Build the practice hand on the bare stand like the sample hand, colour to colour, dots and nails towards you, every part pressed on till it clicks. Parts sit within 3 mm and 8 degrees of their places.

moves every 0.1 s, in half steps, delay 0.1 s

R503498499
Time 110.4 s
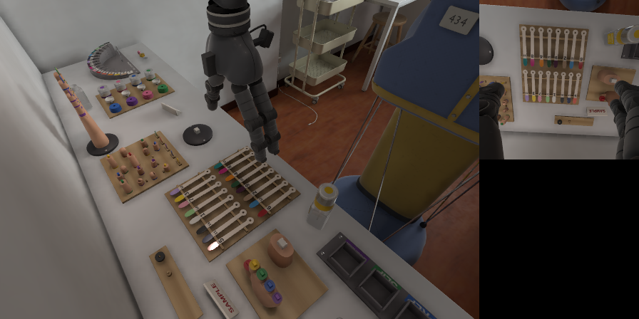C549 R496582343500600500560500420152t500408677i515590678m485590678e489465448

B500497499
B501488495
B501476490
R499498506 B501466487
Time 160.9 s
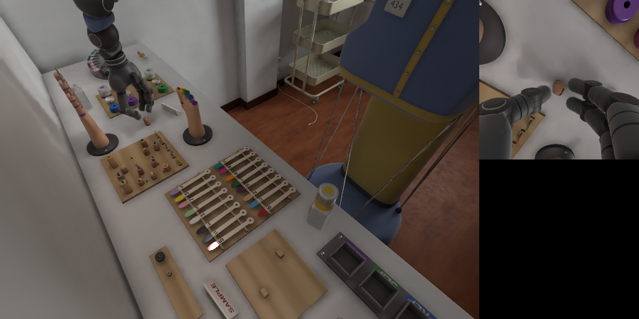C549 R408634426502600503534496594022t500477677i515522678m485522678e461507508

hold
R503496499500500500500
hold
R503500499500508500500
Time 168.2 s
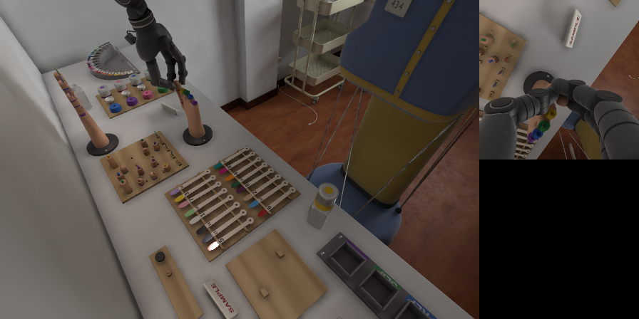C549 R445605421512598512542483589000t500488674i515498673m485522679e469483507

R503468502t500497499i500504500m500504499
R503456499501494503500t500493500i500517503
R501452494504488505500t500494502i500516504m500499500e510468483
R496464484507478508500t500496502i500513504m500496500e506464462
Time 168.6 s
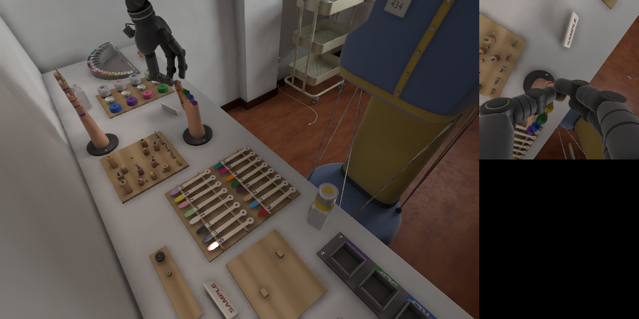C549 R445599421511599513540484590010t500483674i515505674m485526678e470480508

R490478473508470514500i500507502m500494500
R488492470508466514500
R487498467507466516500i500503501
R485506466504466516500
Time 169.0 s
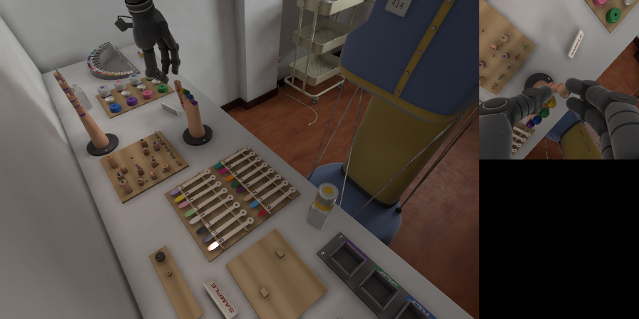C549 R443594417500598519522482596018t500479676i515518677m485521678e472473499

R485510466504466516500
R485514466504466516500e498494464
R484516463502466517500e498496467
R483520462500466516500
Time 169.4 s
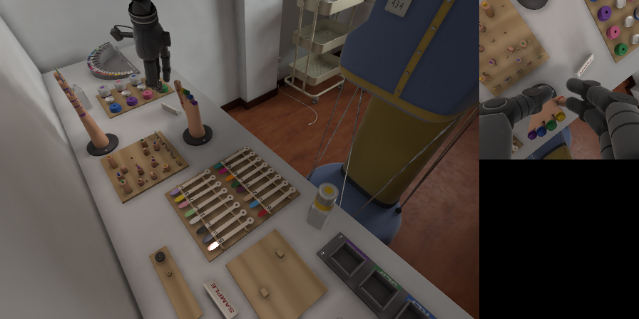C549 R439597409483596520500479598018t500479676i515520678m485520678e472470489

R483524465499466518500
R482532467499464518500
R482536467497466517500
R484540468495466516500e473554514
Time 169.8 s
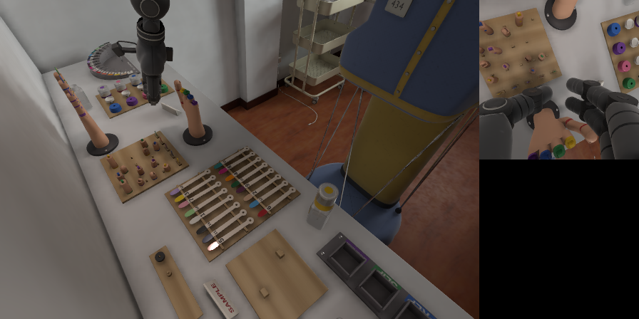C549 R434603401467593514477477595018t500479676i515520678m485520678e470471483

R484546468493466517500e467572529
R484558472493466517500e463592541
R487564471493466517500e460614549
R489570480492470514500e466616554
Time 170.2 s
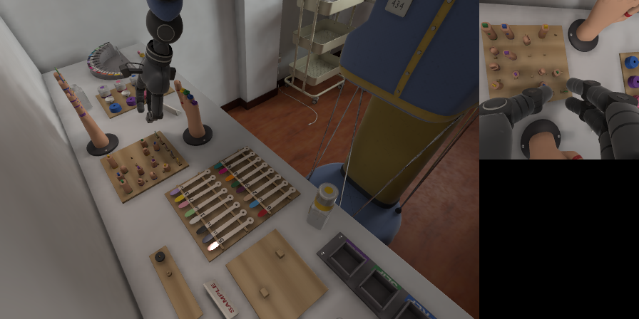C549 R429613394454589501456476587018t500479676i515520678m485520678e464484486

R492574486491474511500t500499501e477594551
R498562492492480509500e485580547
R502544497494486506500e488578544
R502522501e493558535
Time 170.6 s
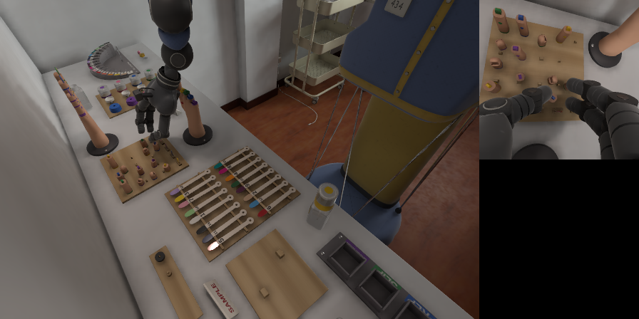C549 R427629390448585488442476578019t500478677i515520678m485520678e459504494

R502506501e498528520
R503498499499500502500e499508509
hold
hold
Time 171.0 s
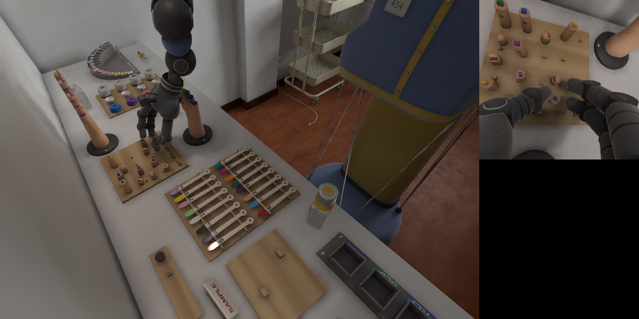C549 R427632390447584485440476576019t500478677i515520678m485520678e458510498

R503506499500498500500
R503516499500496500500
R503524499
R503526499
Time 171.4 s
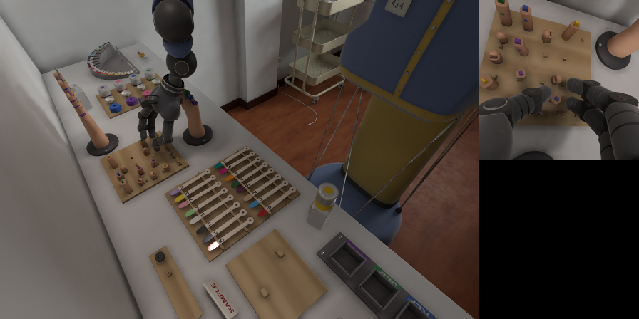C549 R427634390448584484439476576019t500478677i515520678m485520678e458511498

R503520499
R503510499
hold
hold
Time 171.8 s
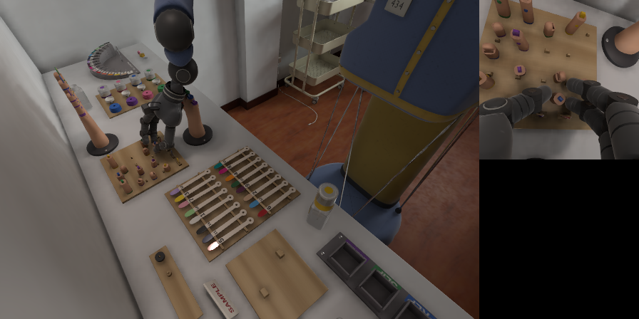C549 R427639390448584484439476575019t500478677i515520678m485520678e457515498

R503498499t500505500i500496500m500496500
Rt500506500i500495500m500495500
Rt500506500i500495500m500495500
Ri500495500m500499500
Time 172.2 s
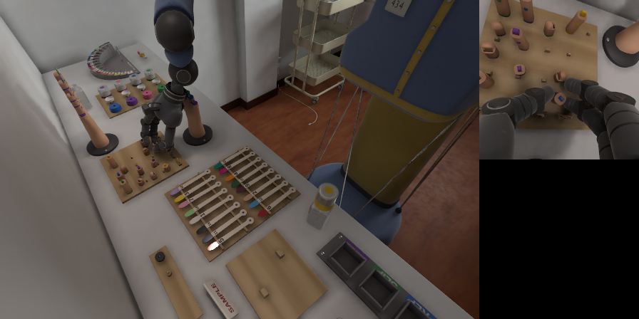C549 R427639390448584484439476575012t500482677i515516678m485517678e457515498

Rt500500499i500495500
Ri500495500
Ri500495500m500499499
Rt500502500i500500499
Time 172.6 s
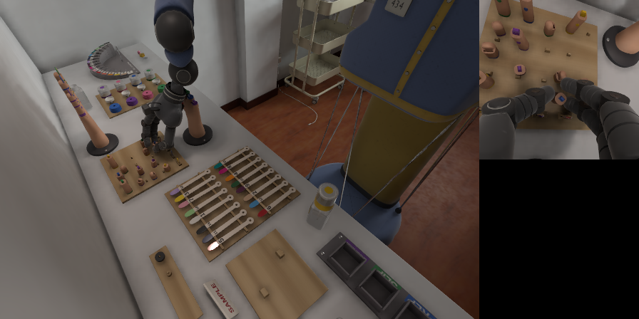C549 R427639390448584484439476575009t500482677i515510678m485518678e457515498

Rt500514495i500492496m500489496
Rt500526487i500483491m500480492
Rt500532481i500477488m500472487
Rt500528484i500484491m500470486
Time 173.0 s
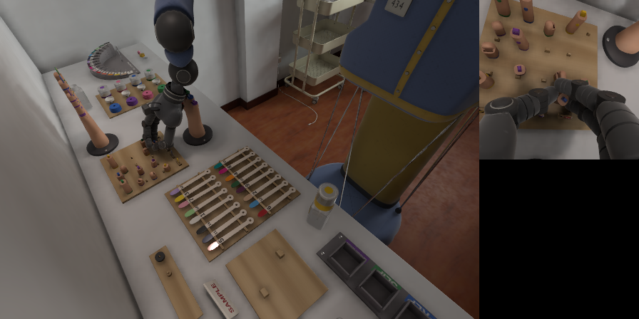C549 R427639390448584484439476575000t500489674i515500673m485519678e457515498

R503494499m500468485
R503486499
R503474499
R503458499500504500500
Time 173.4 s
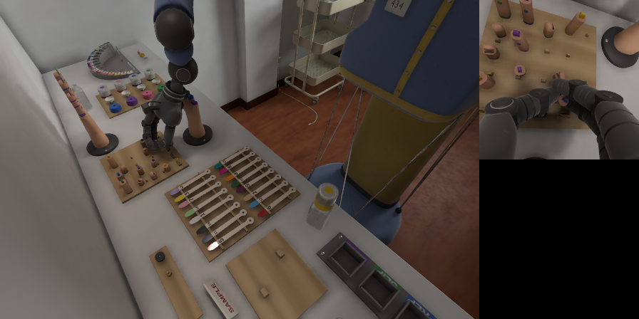C549 R427637390448584484439476575000t500489674i515498672m485518678e457514498

R505442499500510500500e505466487
R514428496502520501500
R522422494504528500500
R528428491504534500500e506436422
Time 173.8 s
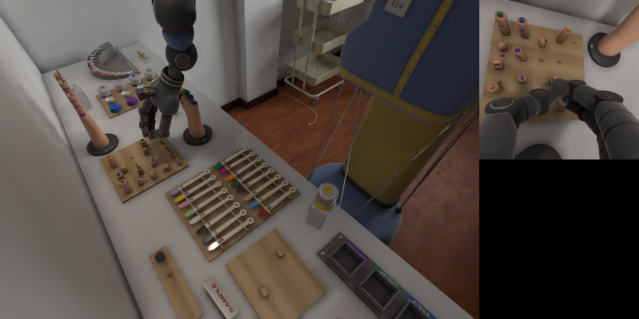C549 R428625389446584489447476581000t500489674i515498672m485518678e458507495

R535440492504536500500e516414401
R538452494504536500500t500525486e523408396
R539458493504538500500e529416394
R541464494504538500500e532426396
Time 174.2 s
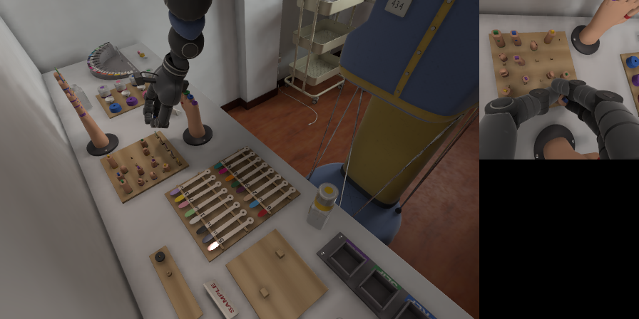C549 R435613388446584505469475592000t500489674i515498672m485518678e462489477

R541470494504536500500e534438402
R542476492504538500500e536442405
R543482493504538498500e538450406
R544486491504538498500e540458412
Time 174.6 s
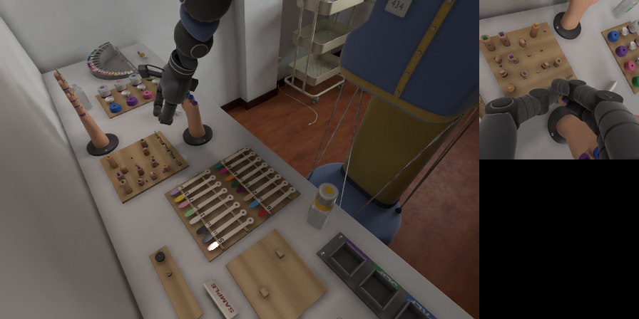C549 R444608387449583521496473596000t500489674i515498672m485518678e470474456

R542490492503536499500m500467484e538466418
R543496493503536499500e537474420
R542498492504536498500e536478426
R541504494504538498500e535484428
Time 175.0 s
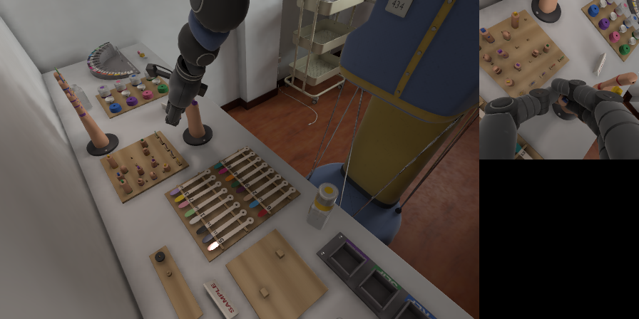C549 R453607386458583535522471593000t500489674i515498672m485518678e479465438

R541510494503536499500e528494435
R539514493501536498500e510512450
R538520494502536497500e493530464
R535530495502536497500e486542469
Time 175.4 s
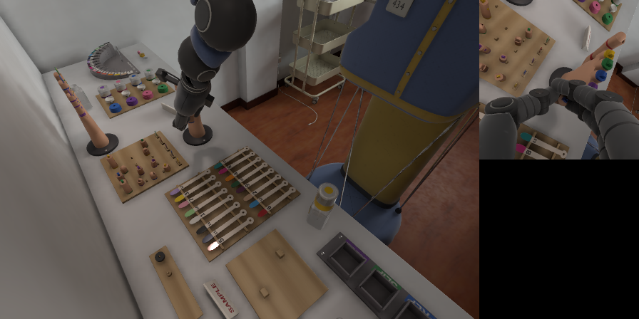C549 R462610385470583547546470583000t500489674i515498672m485518678e485462425

R533538496501534498500e494536462
R530552496501534498500e498536455
R524562495501532498500e486552464
R514570496501524498500t500524487m500467483
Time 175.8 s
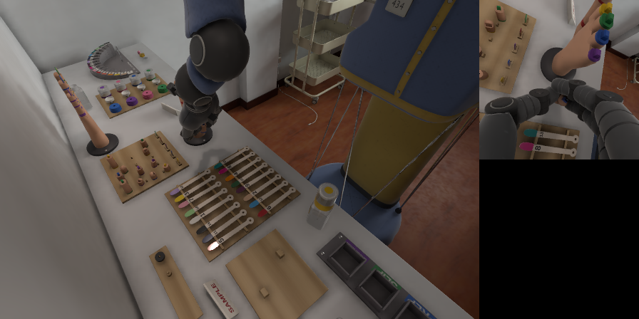C549 R468620385485583554565468568000t500489674i515498672m485518678e484469417

R506572501500514500500
R504568500
R504558500
R504540498
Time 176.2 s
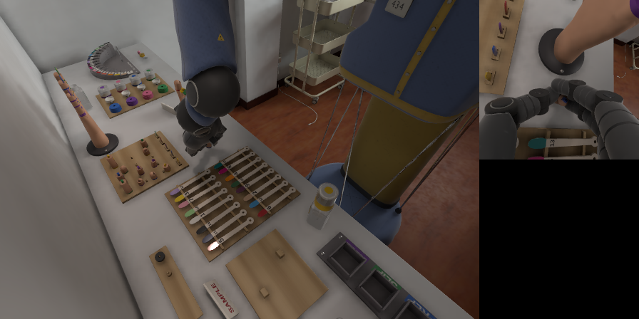C549 R470636385490583556571467562000t500489674i515498672m485518678e479483412

R503524499e483536502
R503512499
R502508501
R503504499500500500500
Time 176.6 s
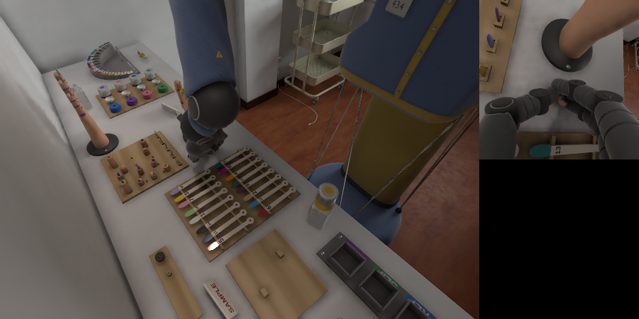C549 R470641385490583555571467562000t500489674i515498672m485518678e477489412

hold
hold
hold
Rt500513495i500494497m500482493
Rt500501500i500499500m500499500
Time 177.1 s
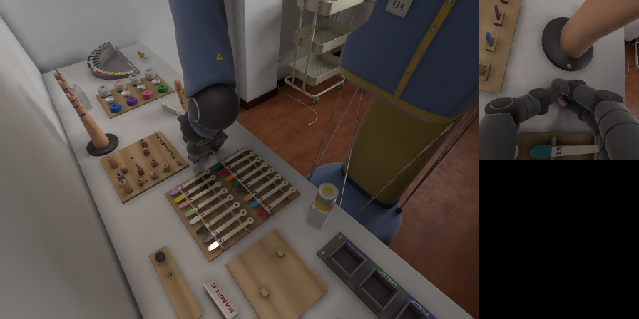C549 R470642385490583555571467562000t500489674i515498672m485518678e476490411

Rt500499500i500501500m500501500
Rt500498499i500503500m500502500
Rt500497499i500504499m500503499
Rt500496500i500511502m500503499
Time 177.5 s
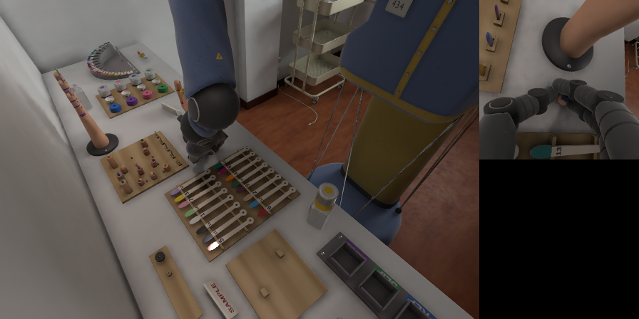C549 R470642385490583555571467562001t500486675i515500673m485521679e476490411

Rt500495502i500515504
Rt500495502i500514504m500499500
R503496502i500510503m500497500
R505496503t500497501i500506502
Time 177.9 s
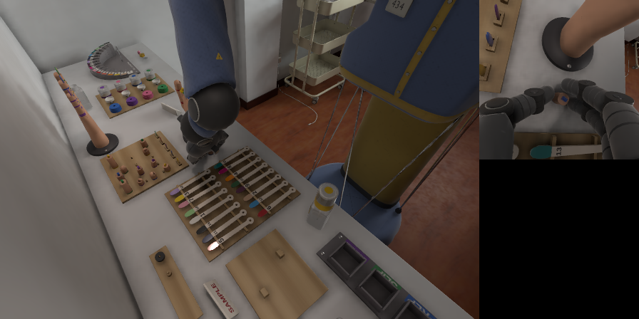C549 R470642385490583555571467562015t500481676i515514676m485523678e476490411

R505488503
R504476500
R504460500
R503446499
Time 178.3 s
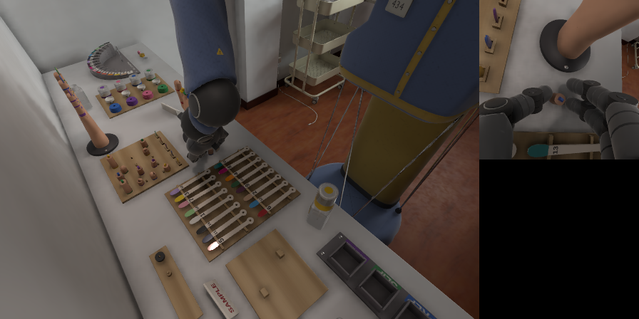C549 R470640385490583555571467562019t500479677i515519678m485520678e477488413

R501428498500502500500i500501500
R501410498499504497500e516442528
R495404501496510495500t500503499i500499500m500499500e512442544
R483410506492522491500t500513495i500491497m500491497e497454565
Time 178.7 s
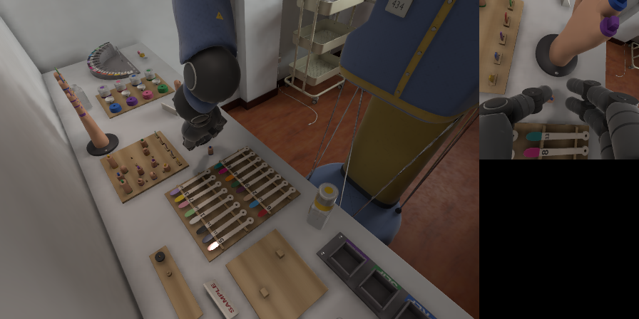C549 R470625385491583555572467561019t500478677i515520678m485520678e479478418

R471424511488528489500t500504499i500498500m500498500
R463442511486530488500t500512496i500491497m500490497
R459458511485530489500t500496503i500501502m500501502
R456468512485530489500t500504499i500496499m500496499
